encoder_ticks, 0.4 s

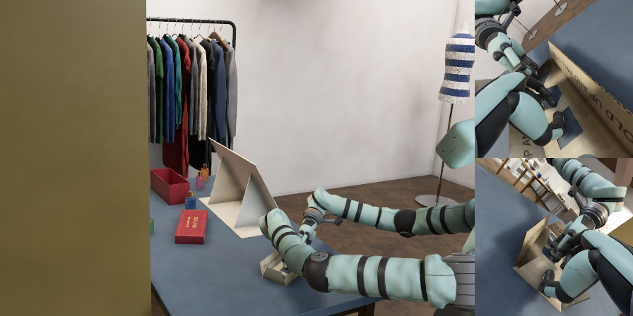R joints 69 32 -24 56 131 -98 -43, 630 -100 14, -2 36 -93, -5 93 36, 7, tips 15 26 90, 15 55 91, 5 36 62. L joints 88 25 -58 53 120 -77 -30, 631 -20 -3, 0 0 -100, -4 100 0, 4, tips 15 -26 90, 16 -49 91, 5 -37 53. Torso joints 140. Base. Camera 39 1166 707, 54 -80 -27, -82 -57 3
2834,2416,1778,2687,3538,928,1553,7,15,26,90,15,55,91,5,36,62,3045,2336,1392,2654,3413,1172,1711,4,15,-26,90,16,-49,91,5,-37,53,140,0,0,2048

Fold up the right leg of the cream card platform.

2831,2408,1782,2676,3538,932,1542,10,15,23,91,14,55,92,5,36,63,3045,2334,1392,2650,3413,1173,1709,0,16,-31,88,16,-45,89,5,-37,53,140,0,0,2048
